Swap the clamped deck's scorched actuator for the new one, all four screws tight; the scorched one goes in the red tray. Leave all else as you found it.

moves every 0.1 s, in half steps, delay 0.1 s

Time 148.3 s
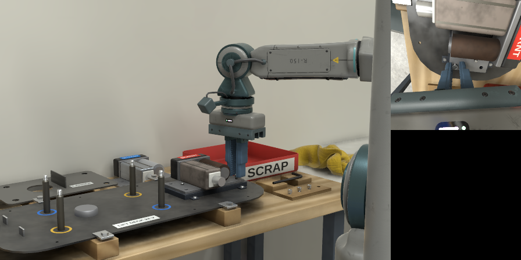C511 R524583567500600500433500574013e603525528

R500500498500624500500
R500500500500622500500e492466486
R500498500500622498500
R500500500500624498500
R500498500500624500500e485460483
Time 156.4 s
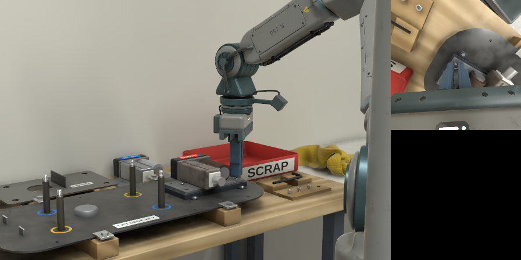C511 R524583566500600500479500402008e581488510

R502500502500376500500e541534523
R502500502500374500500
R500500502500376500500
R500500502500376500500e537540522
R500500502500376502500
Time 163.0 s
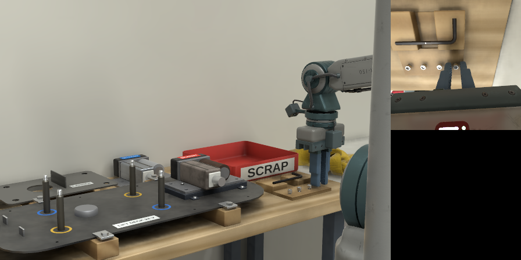C511 R571594587500600500575500566016e621523516

R494464497504500503500
R477448490512502510500e516480476
R458442485523504520500
R433446474535508530500
R414450467544510538508
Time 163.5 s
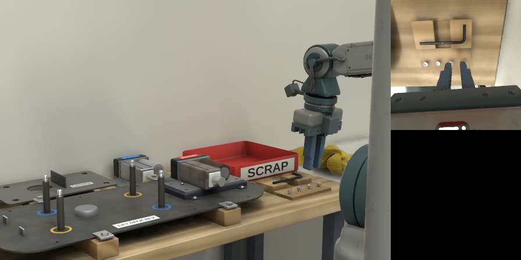C511 R565583585490599512577500564016e625519511

R405454462548508541500e545482437
R403456459546508538522e533482447
R402460457539506533500e513472462
R401464453532502528536e492466478
R399472448525500520500e478470498
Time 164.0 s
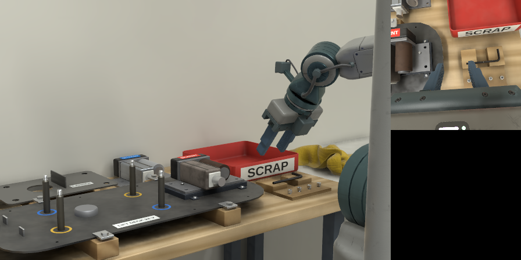C511 R540571574463579550581501559060e633511497

R400478446520500516535e468478519
R401484449514498511500e459486536
R408488454511498506500e456492541
R431492464508498503500
R453494476506498503500
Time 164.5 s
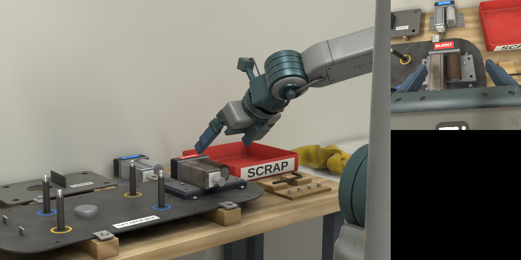C511 R514567561455566560580500560110e624506502

R478496488
hold
hold
hold
hold
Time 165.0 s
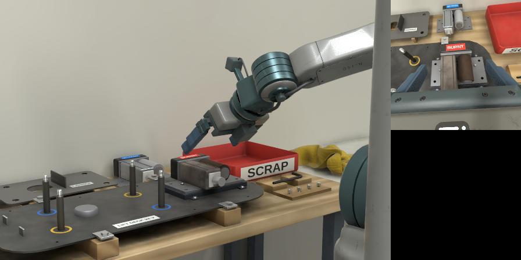C511 R510566559454564561580500560110e620505505

R495510505500500500496
R490522512500500500488
R484536520
R480544523
R482546521
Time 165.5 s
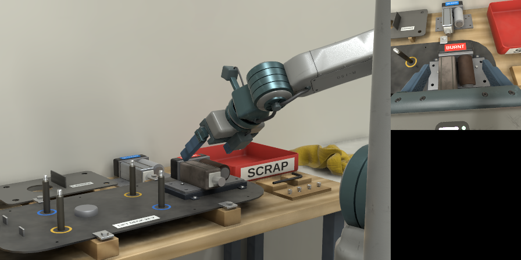C511 R508571562454564561580500560098e618508509

R485542518
R490536512e493534529
R492528509e496530522
R497516504
hold
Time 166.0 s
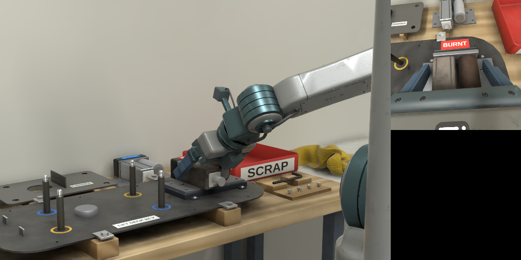C511 R505581566454564561580500560098e615517518

hold
R500500500500500500460
R500500500500500500460
R500500500500500500460
R498500500500500500460
R498496500500500500490
